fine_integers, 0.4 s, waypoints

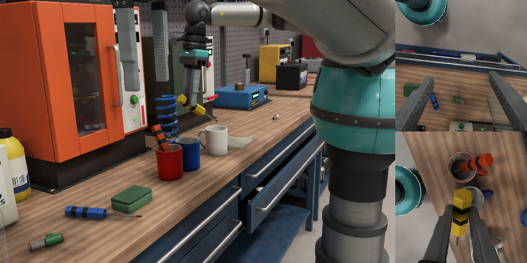R 415 -202 202, 10 12 -99, 80 -60 1, 22. L 295 267 327, 0 0 -100, 0 100 0, 80. Camera 66 716 384, 32 -91 -26, -94 -33 -4
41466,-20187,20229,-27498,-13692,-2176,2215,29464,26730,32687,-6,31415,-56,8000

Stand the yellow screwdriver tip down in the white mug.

41286,-29228,22623,-26233,-10786,-7656,0,29452,26739,32697,-5,31406,-40,8000
